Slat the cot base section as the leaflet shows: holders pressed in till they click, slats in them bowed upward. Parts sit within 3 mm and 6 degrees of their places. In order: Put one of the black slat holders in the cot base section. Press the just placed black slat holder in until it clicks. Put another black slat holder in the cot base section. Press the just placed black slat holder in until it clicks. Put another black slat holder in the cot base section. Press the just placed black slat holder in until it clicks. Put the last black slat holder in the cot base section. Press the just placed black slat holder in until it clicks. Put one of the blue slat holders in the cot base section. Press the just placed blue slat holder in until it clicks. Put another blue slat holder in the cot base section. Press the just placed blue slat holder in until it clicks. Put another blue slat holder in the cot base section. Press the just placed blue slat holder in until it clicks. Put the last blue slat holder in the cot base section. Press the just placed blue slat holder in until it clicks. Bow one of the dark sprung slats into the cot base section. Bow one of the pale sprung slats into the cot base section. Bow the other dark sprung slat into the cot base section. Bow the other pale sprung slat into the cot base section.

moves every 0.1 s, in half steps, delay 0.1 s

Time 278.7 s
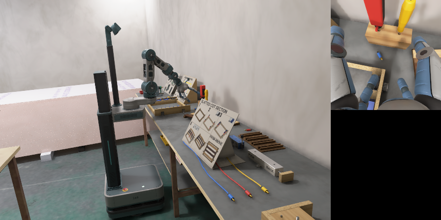C515 R548618789556580521474541412157t500382642i593500658m500558657r459500657e464517753

R533500378497550487500e504500489
R529500377494550489500e516500481
R527500375494550489500e523502487
R525498376492550488500e526502502
R520498378492550490500
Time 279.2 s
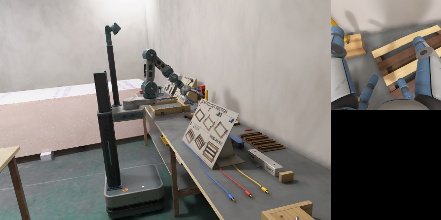C515 R557618755567574491443543430157t500382642i593500658m500558657r459500657e466517748

R517498375490552490500
R513500372490552492500
R511500373488550491500
R507502375487550493500
R505514380489548496500
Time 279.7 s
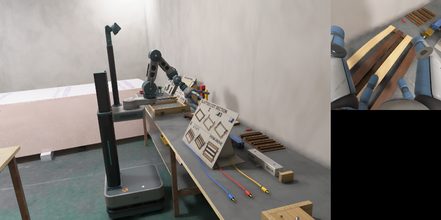C515 R560617721560566455420544459157t500382642i593500658m500558657r459500657e477519751

R503528392489544496500
R500542433492528498500
R499548477496512499500
R498540498
R500530502
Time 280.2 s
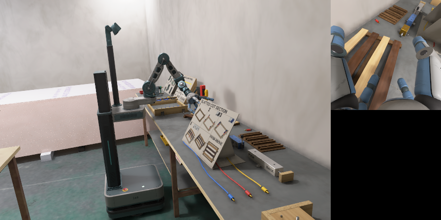C515 R560626701547562437413545478157t500382642i593500658m500558657r459500657e494527754

R502516502
hold
hold
hold
Rt500513509m500496500r504500500
Rt500525515
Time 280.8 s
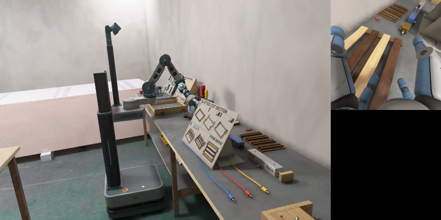C515 R561629702547561437413545478157t500382642i593500658m500558657r459500657e497529755

Rt500522513
hold
hold
hold
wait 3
R500518498
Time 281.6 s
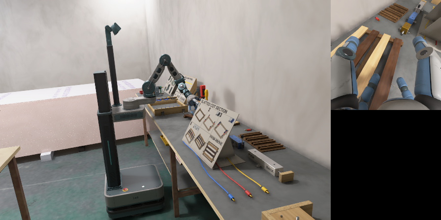C515 R561629702547561437413545478129t500407657i593500658m500554657r463500657e497529755

R500536498500500502500
R502542498
R500536500
R498526500
R500518502
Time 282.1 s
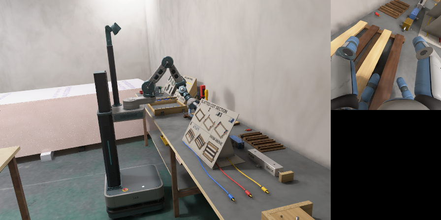C515 R561637701547562437413544478129t500407657i593500658m500554657r463500657e503534756

R500512500
R500508500
hold
hold
hold
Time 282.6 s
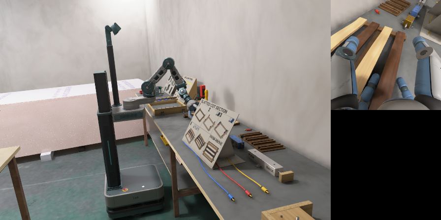C515 R561640701547562437413544478129t500407657i593500658m500554657r463500657e504537757

Rm500487500r509500501
Rr508500502
Rr509500501
Rm500492500r508500499
Rm500489499r512500496
Rm500485497r513500494
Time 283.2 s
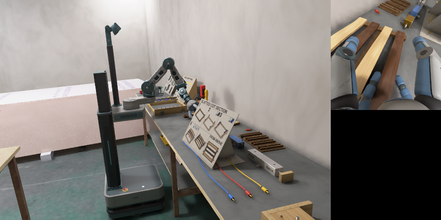C515 R561640701547562437413544478120t500407657i593500658m500545658r470500659e504537757

Rm500482496
Rm500481495r511500494
Rr511500495
Rr510500495
hold
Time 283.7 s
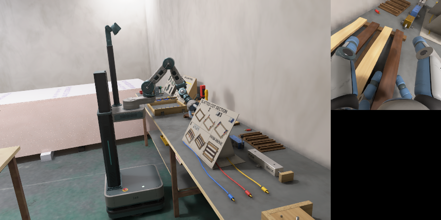C515 R561640701547562437413544478120t500407657i593500658m500545659r475500657e505537757

Rm500508501r491500504
Rm500518504r486500506
Rm500512501r492500499
Rm500510498r492500498
Rm500508497r492500498
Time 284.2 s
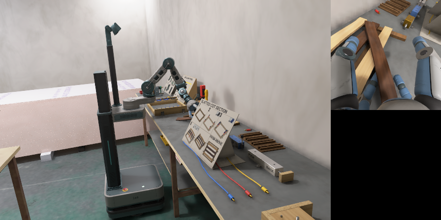C515 R561640701547562437413544478118t500407657i593500658m500543658r471500658e505537757

Rm500508498r492500498
Rr493500497
Rm500502500r493500497
Rr493500497
Rr494500497
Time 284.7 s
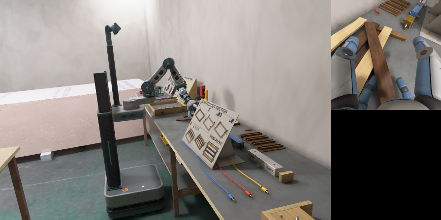C515 R561640701547562437413544478126t500407657i593500658m500552655r460500653e504537756

Rr499500497
Rr505500498
Rr509500500
Rr507500503
Rr507500503
